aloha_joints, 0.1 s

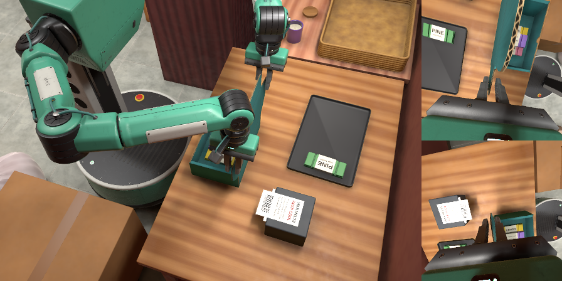R joints 108 39 -106 79 -83 92 -60, 691 -306 182, 1 -14 -99, -99 -13 1, 15. L joints 90 16 -78 79 92 -92 -20, 653 -13 179, 2 -18 -98, -99 -12 1, 16. Torso joints 506. Base. Camera 928 -771 1103, -30 47 -83, 89 44 -7
[1.575, 0.274, -1.361, 1.374, 1.599, -1.602, -0.347, 0.14, 1.878, 0.684, -1.848, 1.379, -1.440, 1.612, -1.040, 0.14, 0.506, 0.000, 0.000, 0.000]

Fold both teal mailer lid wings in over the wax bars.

[1.575, 0.271, -1.362, 1.370, 1.599, -1.603, -0.349, 0.11, 1.879, 0.684, -1.848, 1.379, -1.438, 1.614, -1.040, 0.11, 0.506, 0.000, 0.000, 0.000]
